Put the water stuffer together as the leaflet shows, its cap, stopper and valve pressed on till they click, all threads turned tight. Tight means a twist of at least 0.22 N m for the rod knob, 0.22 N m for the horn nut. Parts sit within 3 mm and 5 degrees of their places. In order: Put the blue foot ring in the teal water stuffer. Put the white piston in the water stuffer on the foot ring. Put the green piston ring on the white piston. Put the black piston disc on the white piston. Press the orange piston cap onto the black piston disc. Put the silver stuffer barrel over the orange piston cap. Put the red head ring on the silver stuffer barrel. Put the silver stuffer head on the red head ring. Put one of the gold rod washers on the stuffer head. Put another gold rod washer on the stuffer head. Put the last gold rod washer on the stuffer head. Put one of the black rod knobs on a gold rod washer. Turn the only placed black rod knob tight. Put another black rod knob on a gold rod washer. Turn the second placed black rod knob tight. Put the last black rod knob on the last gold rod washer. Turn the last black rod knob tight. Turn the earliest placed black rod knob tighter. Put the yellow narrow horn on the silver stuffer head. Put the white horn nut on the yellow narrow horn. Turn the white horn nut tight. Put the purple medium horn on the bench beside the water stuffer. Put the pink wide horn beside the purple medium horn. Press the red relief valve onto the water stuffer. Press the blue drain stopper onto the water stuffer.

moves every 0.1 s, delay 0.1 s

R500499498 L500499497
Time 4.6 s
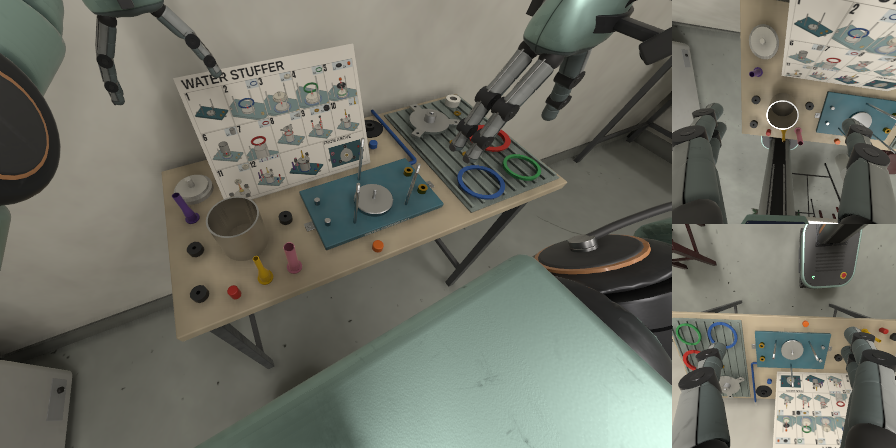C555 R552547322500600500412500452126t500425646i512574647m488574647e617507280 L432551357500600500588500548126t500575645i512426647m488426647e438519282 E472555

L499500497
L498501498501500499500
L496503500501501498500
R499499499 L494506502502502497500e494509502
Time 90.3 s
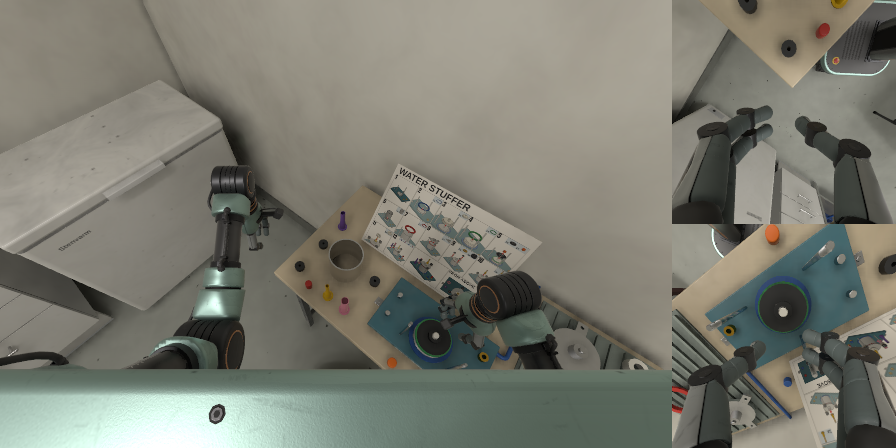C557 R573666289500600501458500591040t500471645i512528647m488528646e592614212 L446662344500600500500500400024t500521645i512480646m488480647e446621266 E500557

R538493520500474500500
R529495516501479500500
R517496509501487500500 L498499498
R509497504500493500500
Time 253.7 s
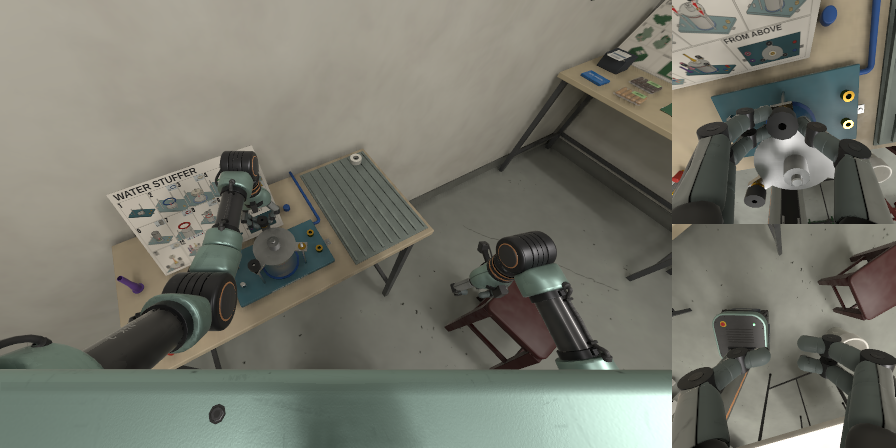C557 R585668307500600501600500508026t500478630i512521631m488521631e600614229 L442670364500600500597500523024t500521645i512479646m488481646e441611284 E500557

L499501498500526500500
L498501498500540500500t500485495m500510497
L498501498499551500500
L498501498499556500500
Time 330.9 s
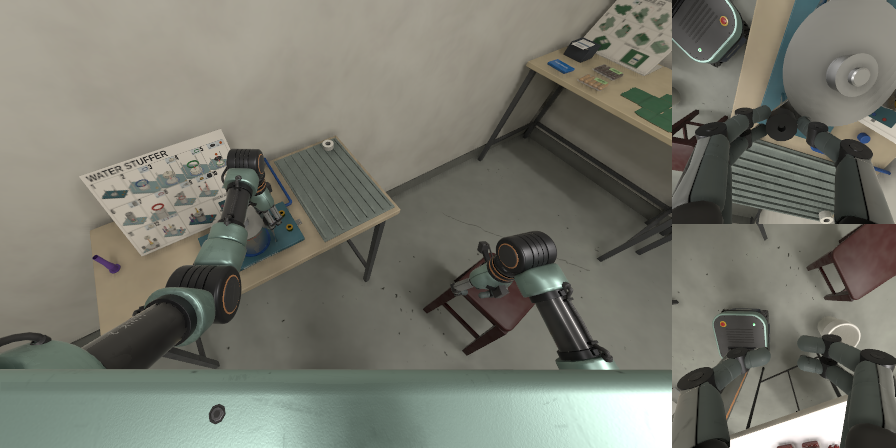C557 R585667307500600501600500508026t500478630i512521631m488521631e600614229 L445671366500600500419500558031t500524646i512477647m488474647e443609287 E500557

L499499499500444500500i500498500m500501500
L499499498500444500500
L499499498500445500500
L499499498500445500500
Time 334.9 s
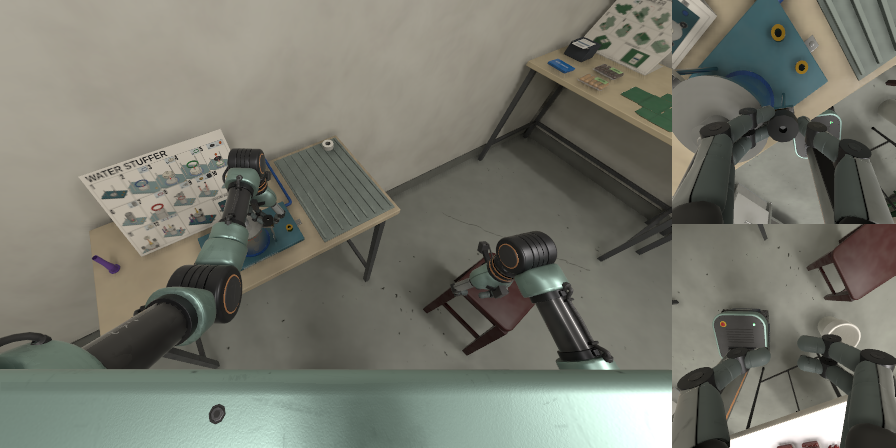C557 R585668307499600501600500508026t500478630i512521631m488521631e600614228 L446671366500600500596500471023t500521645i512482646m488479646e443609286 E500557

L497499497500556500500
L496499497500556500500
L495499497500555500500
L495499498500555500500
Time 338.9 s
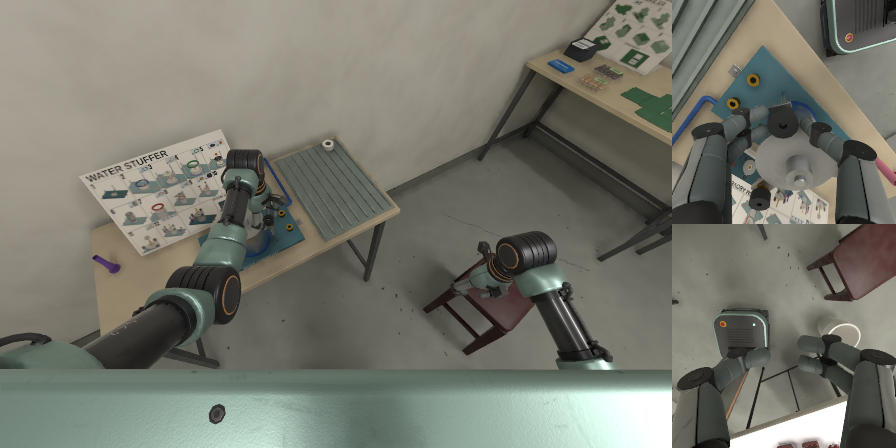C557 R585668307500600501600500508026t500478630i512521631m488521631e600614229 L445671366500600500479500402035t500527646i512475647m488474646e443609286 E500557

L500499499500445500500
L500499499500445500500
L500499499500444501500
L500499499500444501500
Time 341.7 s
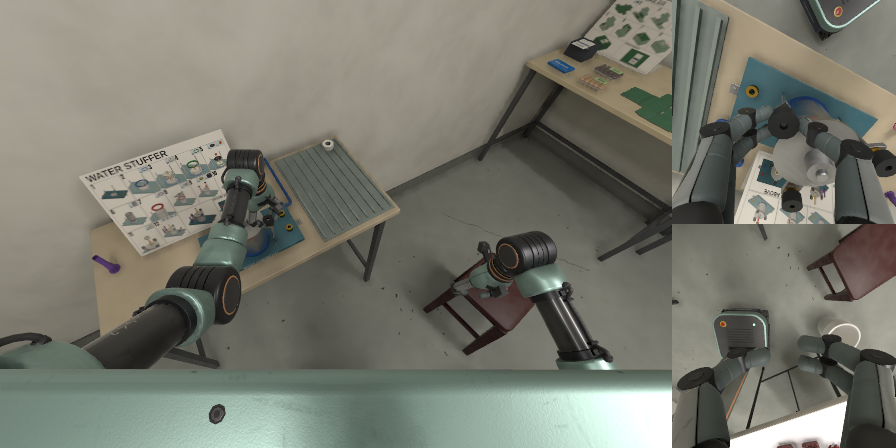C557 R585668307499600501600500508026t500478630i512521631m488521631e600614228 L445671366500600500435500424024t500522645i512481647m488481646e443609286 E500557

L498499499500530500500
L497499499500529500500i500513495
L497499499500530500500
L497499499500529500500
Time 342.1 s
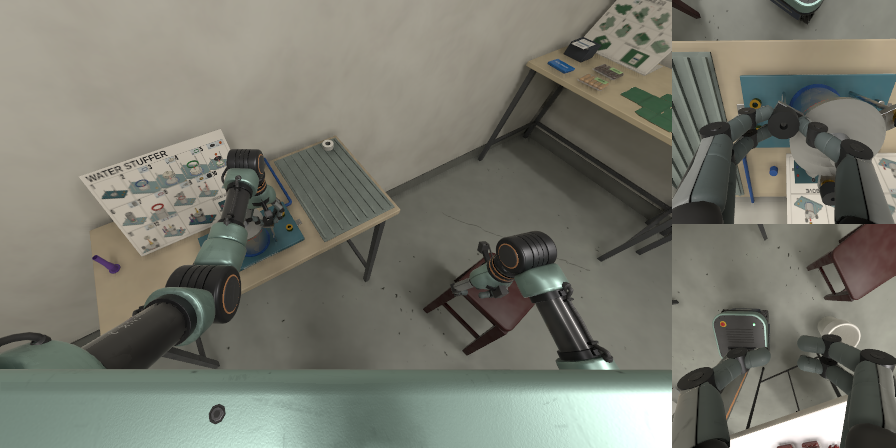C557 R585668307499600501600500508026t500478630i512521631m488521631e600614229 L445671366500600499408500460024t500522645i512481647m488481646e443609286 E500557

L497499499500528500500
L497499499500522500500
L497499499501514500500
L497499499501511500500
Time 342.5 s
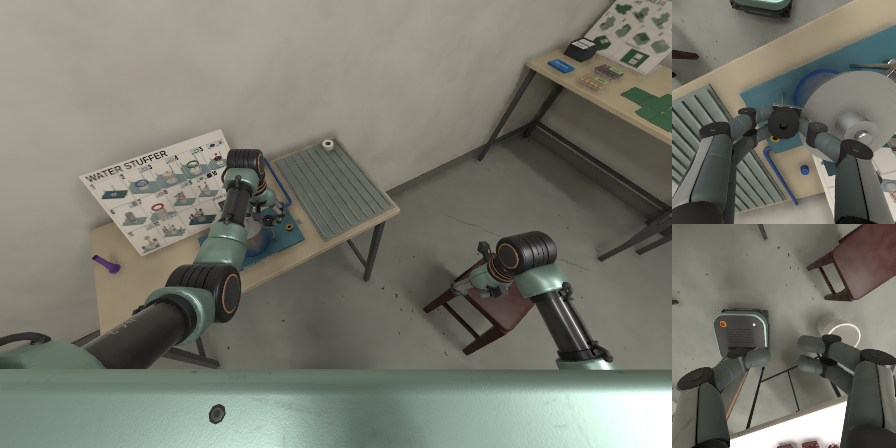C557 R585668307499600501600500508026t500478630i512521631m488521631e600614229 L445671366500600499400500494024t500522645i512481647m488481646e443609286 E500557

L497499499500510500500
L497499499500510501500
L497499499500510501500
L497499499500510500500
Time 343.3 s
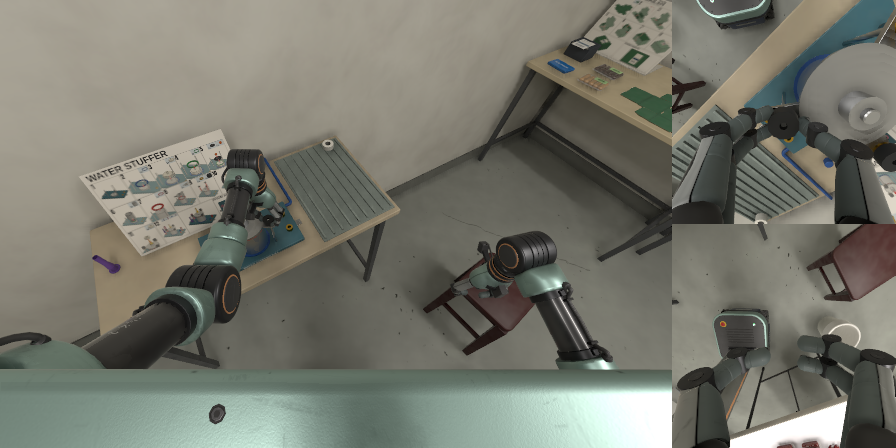C557 R585668307499600501600501508026t500478630i512521631m488521631e600614229 L446671366500600500403501523024t500522645i512481647m488481646e443609286 E500557

L497499499500510501500
L499499499500498500500
hold
hold
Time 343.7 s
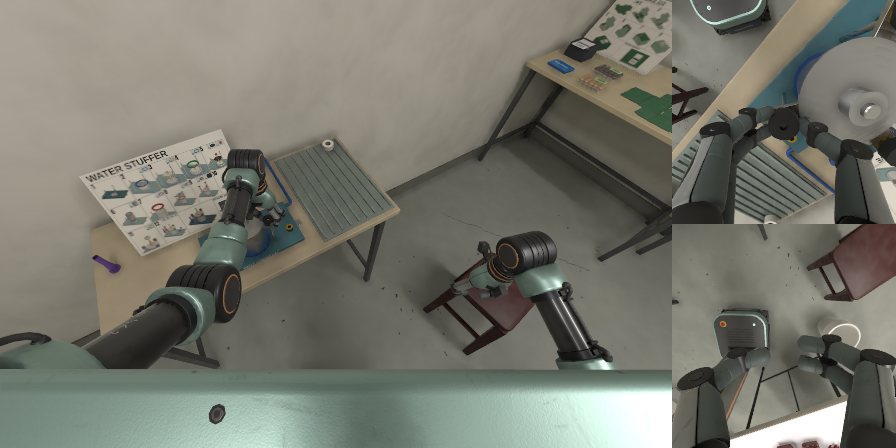C557 R585668307499600501600500508026t500478630i512521631m488521631e600614229 L446671366500600499404501527024t500522645i512482646m488481647e443609287 E500557

hold
Li500511496m500512495
L499499500500501500500
L499499500500507500500
L499499500501511500500
L499499500501508500500
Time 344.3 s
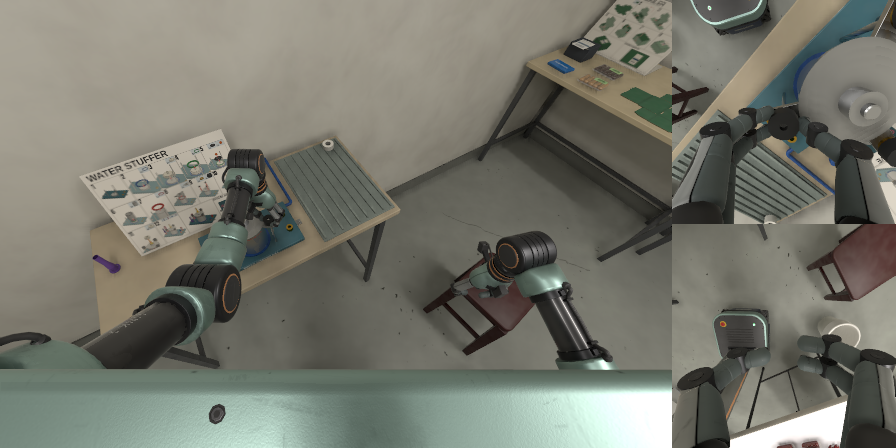C557 R585668307500600501600500508026t500478630i512521631m488521631e600614229 L446671366500600499405501531024t500522645i512482646m488481646e443609287 E500557

L499499500500504500500
L499499500
hold
hold
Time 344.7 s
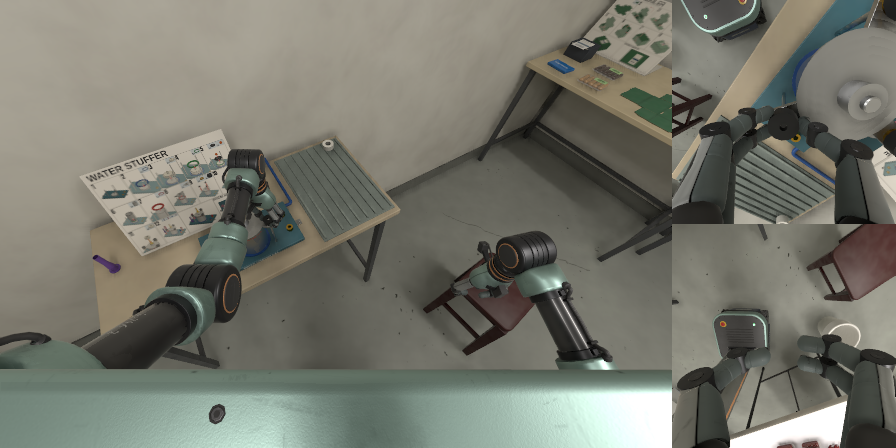C557 R585668307500600501600500508026t500478630i512521631m488521631e600614229 L446671366500600499407500537024t500522645i512481646m488481646e443609287 E500557

L499498500t500494498i500506498m500506498
Lt500501500i500501500m500501500
L499497500t500501500i500499500m500499500
L499495500t500502500i500497500m500497500
L497482498501497500500t500503500i500497500m500497500
L495471496500491500500t500506500i500493500m500493500
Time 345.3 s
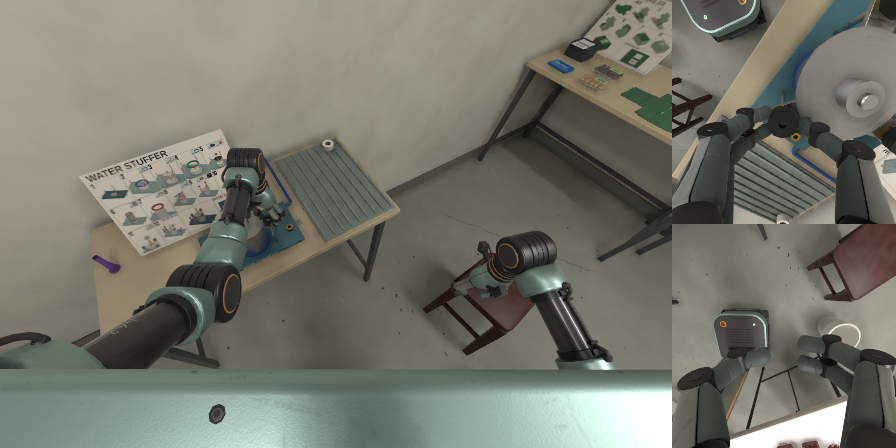C557 R585668307500600501600500508026t500478630i512521631m488521631e600614229 L446670366500600499407500537030t500525645i512478647m488478647e443609286 E500557

L490476493500480499500t500504500i500493500
L485487491500470499500i500495500
L482495489500464500500i500498500
L483498489499463500500
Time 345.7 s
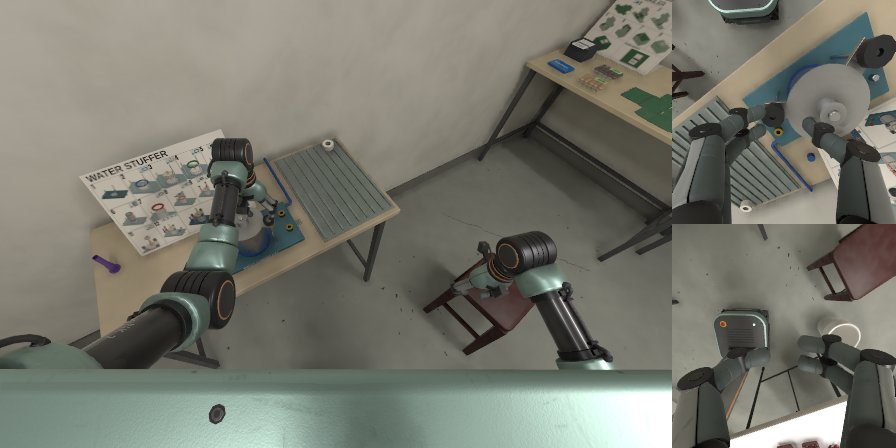C557 R585668307499600501600500508026t500478630i512521631m488521631e600614229 L441661363501600500400501504040t500529645i512472647m488472647e441611284 E500557

L483499489499463500500
L483499490500463500500
L483499490500463500500
L483498489500463500500
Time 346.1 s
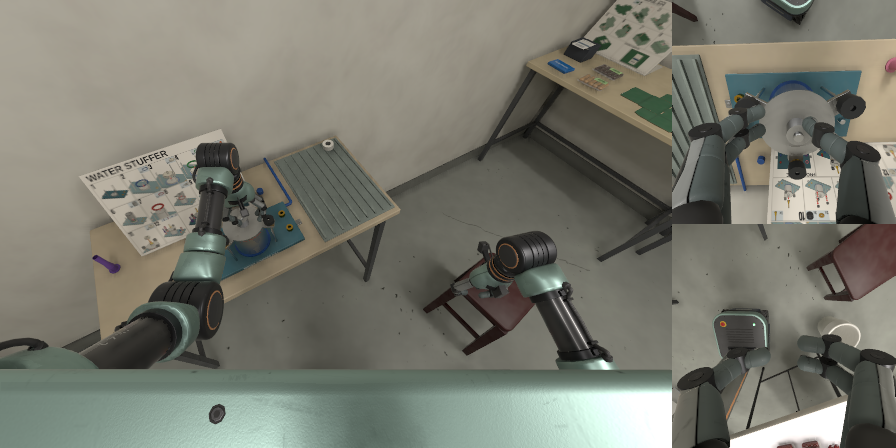C557 R585668307500600501600500508026t500478630i512521631m488521631e600614229 L434661359501600500413501450041t500529645i512471647m488472647e436613280 E500557

L482499489500464500500
L482499490500463500500
L483499489500462500500
L483498490500463500500
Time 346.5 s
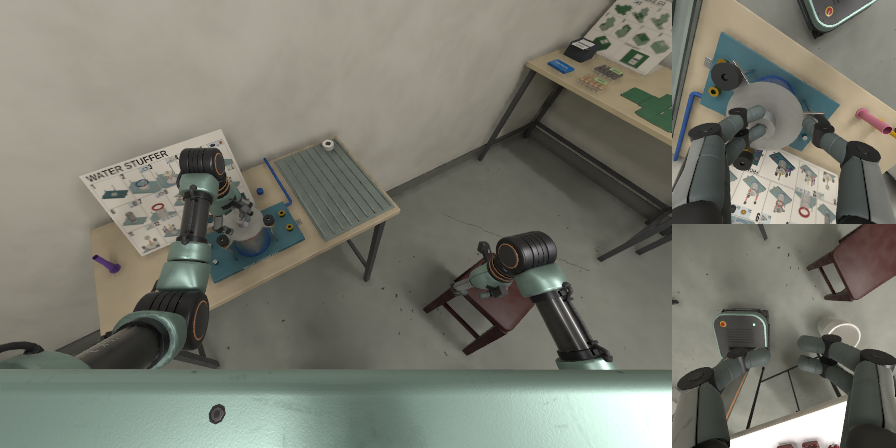C557 R585667307500600501600500508026t500478630i512521631m488521631e600614229 L426661355500600500453500412041t500529645i512471647m488472647e430615277 E500557

L483498490500464499500
L483498489500464499500
L482499489500463500500
L484500490499465500500
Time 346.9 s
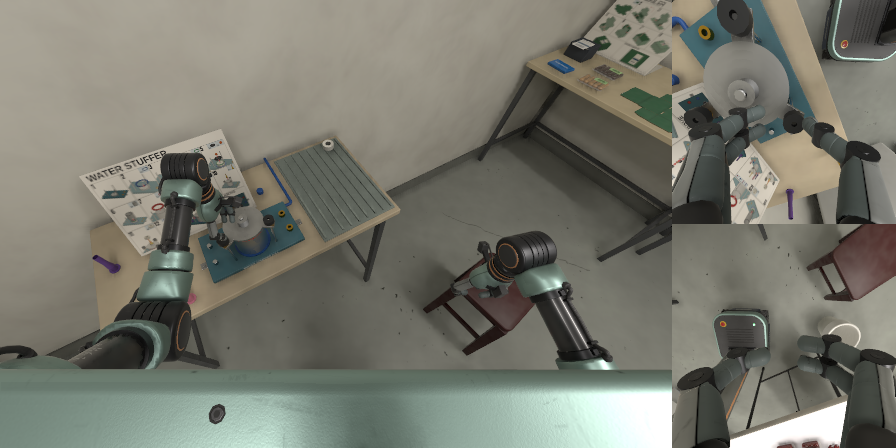C557 R585667307500600501600500508026t500478630i512521631m488521631e600614229 L418660350500600501513501401041t500529645i512471647m488472647e421616271 E500557

L488502492500472500500
L491506494500481500500
L496508497500491500500
L498506499500497500500
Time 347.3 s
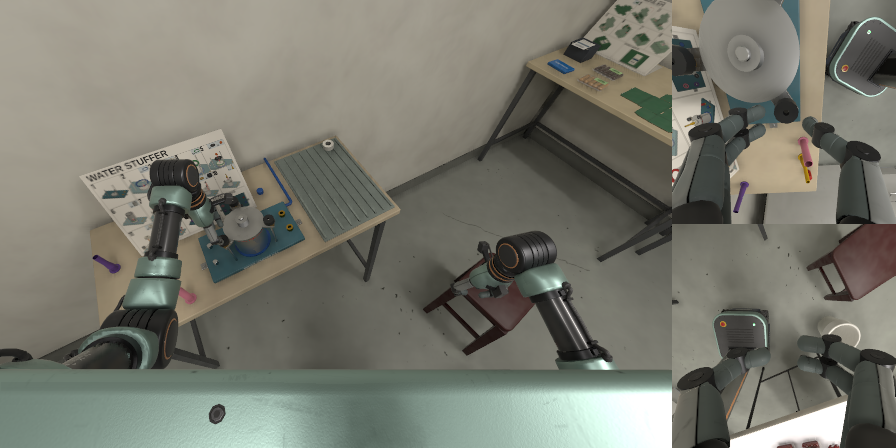C557 R585667307500600501600500508026t500478630i512521631m488521631e600614229 L414662348501600500541500409041t500529645i512471647m488472647e418616269 E500557

hold
hold
hold
L501508497
L502516496500500501500
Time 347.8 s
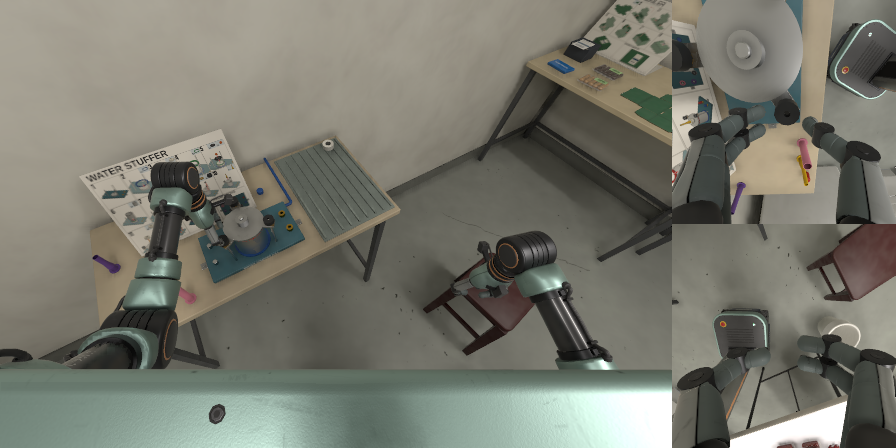C557 R585667307500600501600500508026t500478630i512521631m488521631e600614229 L414664348501600500543500410041t500529645i512471647m488472647e418617269 E500557

L502516497
L501512499
L500508499
L500504499
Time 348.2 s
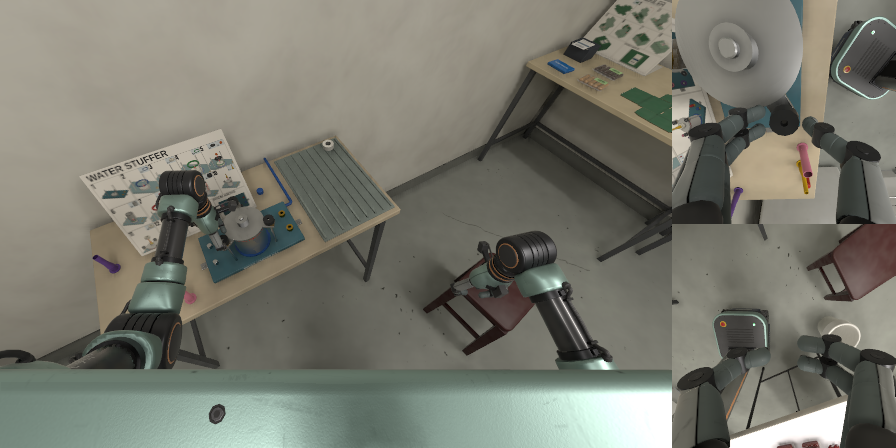C557 R585667307500600501600500508026t500478630i512521631m488521631e600614229 L415671347500600500543500410041t500529645i512471647m488472647e420618268 E500557

L500501499
hold
hold
L500499499500503500500t500496500i500506500m500505500
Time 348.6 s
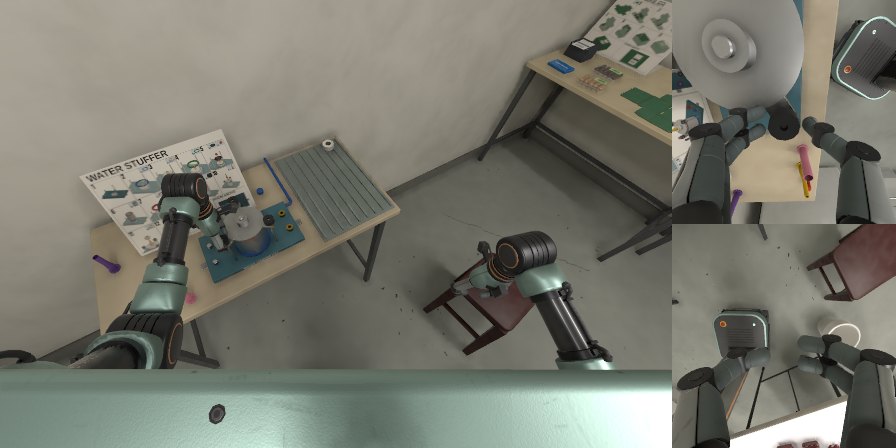C557 R585667307500600501600500508026t500478630i512521631m488521631e600614229 L415671347500600500543500410041t500529645i512471647m488472647e420618268 E500557

L500499499500506500500
L500499499500507500500t500496500i500506500m500505500
L499499499500507500500t500496500i500506500m500505500
L499499499500509500500t500496500i500506500m500505500
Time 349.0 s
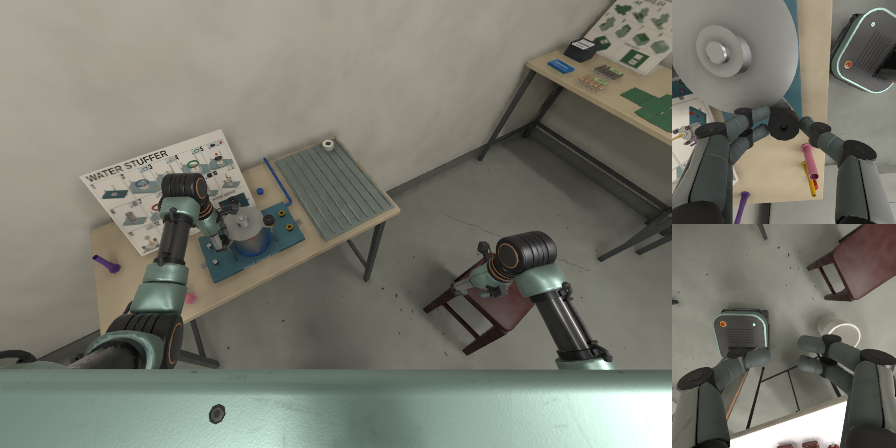C557 R585667307500600501600500508026t500478630i512521631m488521631e600614229 L415671347500600500535500406031t500525645i512478647m488477647e420618268 E500557

L499499499500512500500t500496500i500506500m500505500
L500499499500516500500t500499500i500501499m500501500
L499499499500519500500t500495498i500505498m500504498
L499499499500523500500t500489496i500508497m500508497
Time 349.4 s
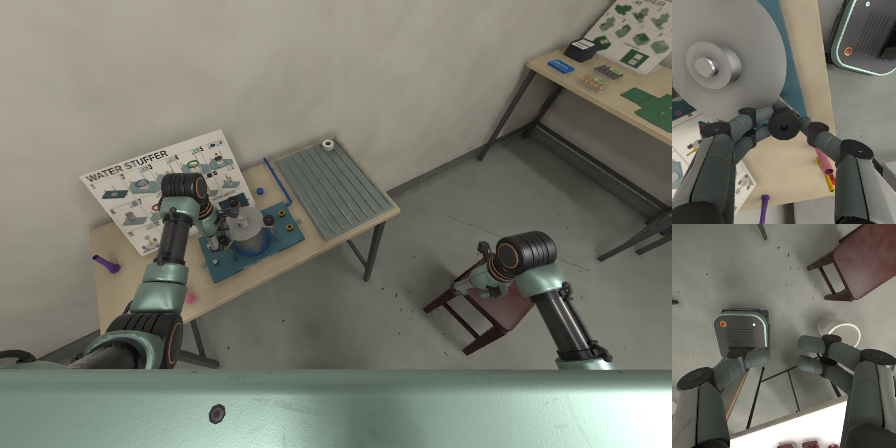C557 R585667307500600501600500508026t500478630i512521631m488521631e600614229 L415671347500600500511500401026t500524646i512481647m488480647e420618268 E500557

L499499499500527500500t500485495i500511496m500510496
L499499499500529500500t500486495m500510497
L499499499500529500500
L499499499500529500500i500511497m500510497
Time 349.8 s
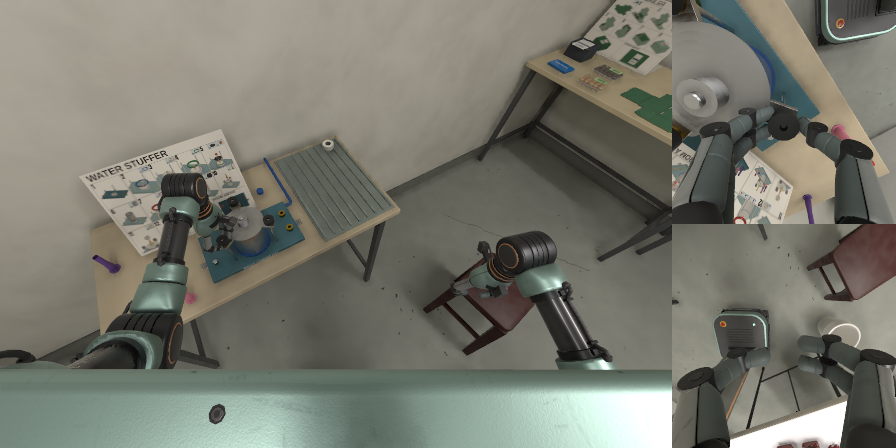C557 R585667307500600501600500508026t500478630i512521631m488521631e600614229 L414671347500600500475500403024t500522645i512481646m488480646e420618268 E500557

L499499499500529500500
L499499499500529500500
L499499499500529500500
L499499499500529500500
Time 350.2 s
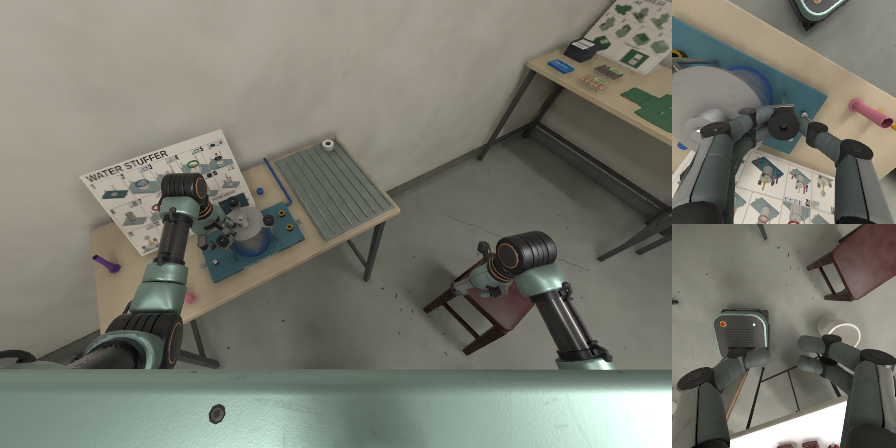C557 R585668307500600501600500508026t500478630i512521631m488521631e600614229 L414671347500600500436500423024t500522645i512481647m488480646e420618268 E500557

L498499500500530500500
L498499500500529500500
L499499500500529500500
L499499500500529500500
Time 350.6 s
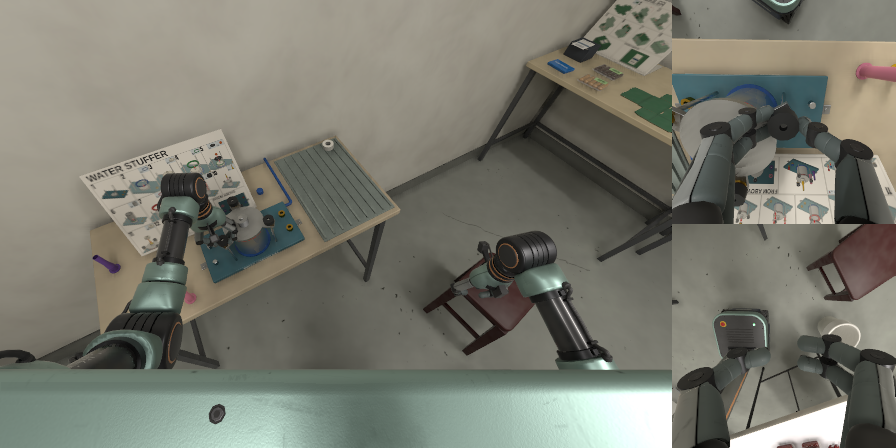C557 R585668307500600501600500508026t500478630i512521631m488521631e600614229 L414672348500600500410500457024t500522645i512481647m488480646e419617268 E500557

L499499500501530500500
L499499500501530500500
L499499500500528500500
L499499500500522500500
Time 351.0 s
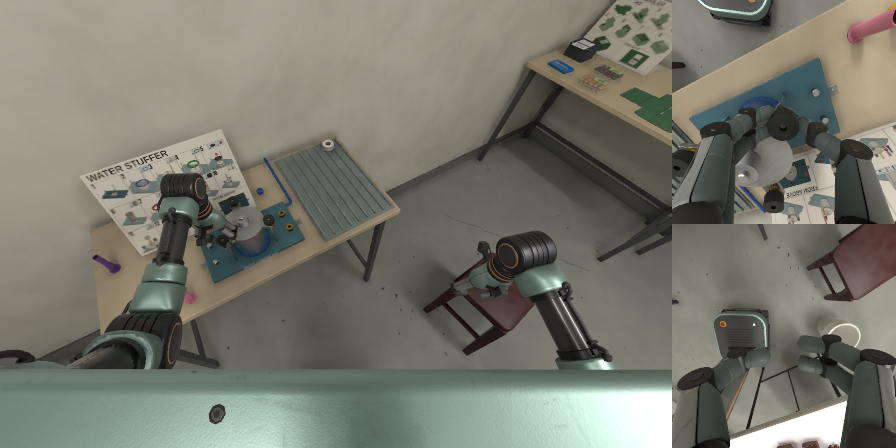C557 R585667307500600501600500508026t500478630i512521631m488521631e600614229 L414672348500600500400500499024t500522645i512481647m488480646e419618268 E500557

L499499501500515500500
L499499501501511500500
L499499501501510501500
L499499500500510501500
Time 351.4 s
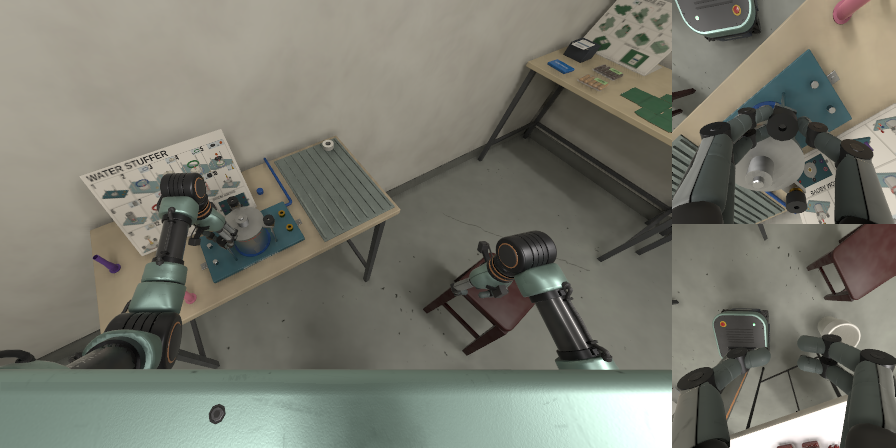C557 R585668308500600501600500508026t500478630i512521631m488521631e600614229 L414672348500600500402500521024t500522645i512480647m488480646e419617268 E500557

L499499500500510500500i500514495
L499499499500510500500
L499499498500510500500
L499499498500510500500
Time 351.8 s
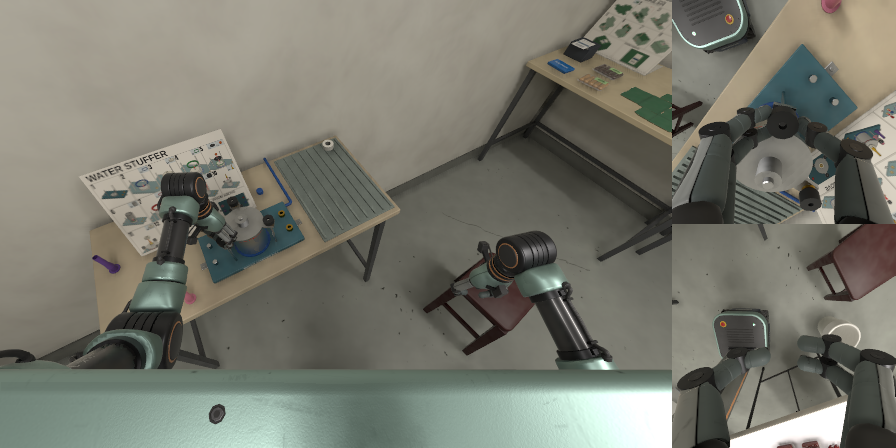C557 R585668307499600501600500508026t500478630i512521631m488521631e600614229 L414671348500600500406500535023t500521645i512479647m488482646e420617268 E500557

L498499498500510500500
L498499498500510500500t500488496i500516494m500506498
L498499498500512500500
L498499497500518501500
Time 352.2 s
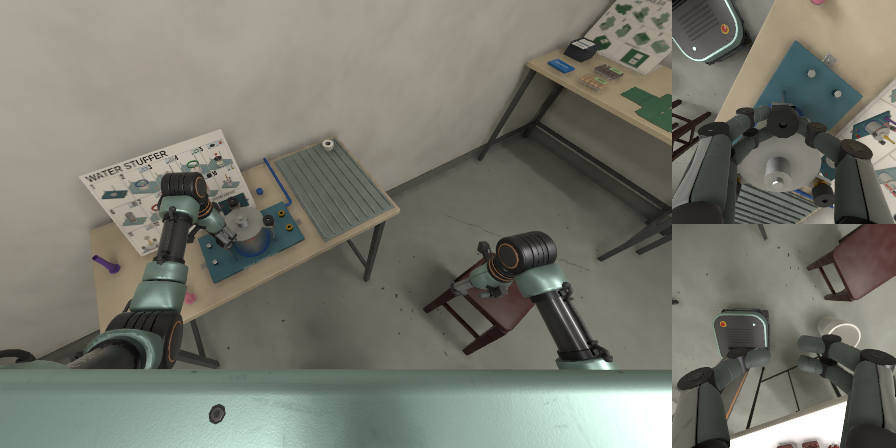C557 R585668307499600501600500508026t500478630i512521631m488521631e600614229 L414671348500600500413500549023t500521645i512478647m488483646e419617268 E500557

L498499497500524501500
L498499498500521500500
L498499498500515500500
L497499498500511500500
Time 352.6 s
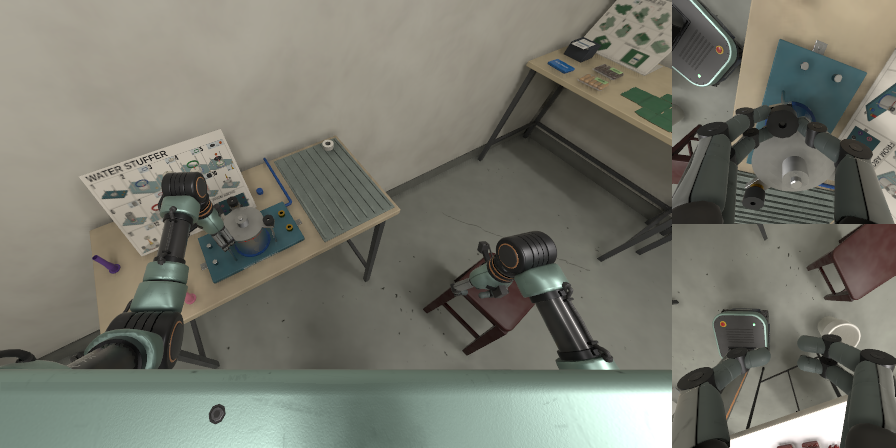C557 R585668307500600501600500508026t500478630i512521631m488521631e600614229 L415671348500600500430500571023t500521645i512478647m488484646e420617268 E500557

L499499499500496500500
hold
hold
hold
